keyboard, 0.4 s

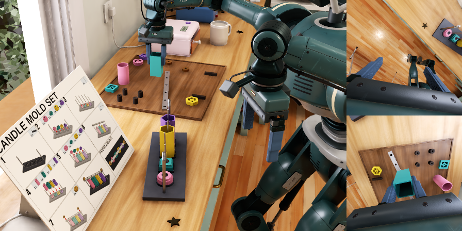R -57 631 1417, 0 100 0, -98 0 19, 37. L 175 502 747, 0 100 0, -25 0 97, 110. Base. Camera 786, 0 51 86, 100 0 0

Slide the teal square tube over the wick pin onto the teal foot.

R> d11 r28 s108 q2 x11
